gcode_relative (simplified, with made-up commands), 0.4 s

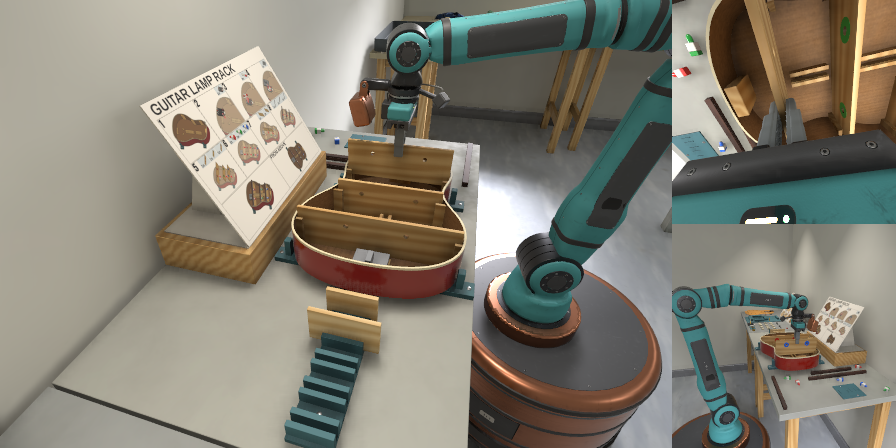R 486 -53 136, 0 0 -100, 31 95 0, 7. Camera 635 788 549, 0 -80 -60, -100 1 -2

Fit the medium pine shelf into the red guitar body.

G91 G1 X0.3 Y0.0 Z-38.8 A0.0 B0.0 C0.0 S0.5
